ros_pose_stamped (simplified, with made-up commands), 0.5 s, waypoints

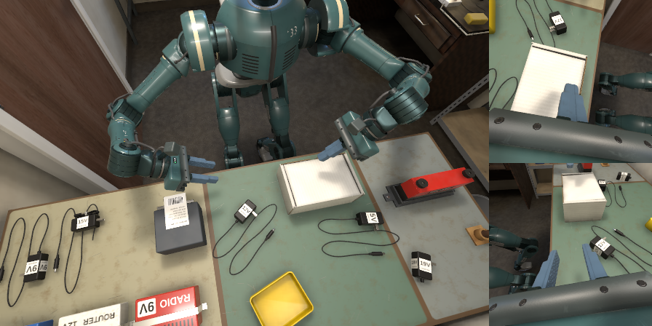R 448 -252 125, 10 84 -54, 98 0 18, 39. L 483 50 148, 0 -58 -81, -100 3 -2, 0. Base. Camera 706 -229 679, -43 11 -90, 24 97 1
right_pose: {position: {x: 0.4479, y: -0.2520, z: 0.1251}, orientation: {x: -0.587, y: -0.652, z: -0.391, w: 0.279}}
right_gripper: {position: 0.0394}
left_pose: {position: {x: 0.4828, y: 0.0497, z: 0.1478}, orientation: {x: 0.662, y: -0.684, z: 0.220, w: 0.212}}
left_gripper: {position: 0.0000}
base: {forward: 0.0000, left: 0.0000, turn_left: 0.000}

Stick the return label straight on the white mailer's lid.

right_pose: {position: {x: 0.4441, y: -0.3381, z: 0.1134}, orientation: {x: -0.464, y: -0.758, z: -0.455, w: 0.061}}
left_pose: {position: {x: 0.4826, y: 0.0497, z: 0.1475}, orientation: {x: 0.662, y: -0.685, z: 0.221, w: 0.212}}
left_gripper: {position: 0.0004}
